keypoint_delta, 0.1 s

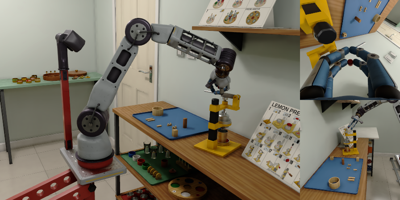R 334 323 1406, 7 66 75, -65 -54 54, 0, tips 18 -8 146, 18 5 146, -18 14 146, -18 -14 147. Base. Camera 1449, 0 26 96, 100 -1 0

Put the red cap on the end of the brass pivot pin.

R528516456510504494510506496t500503499i500496499m500495499r500505498 B500500500
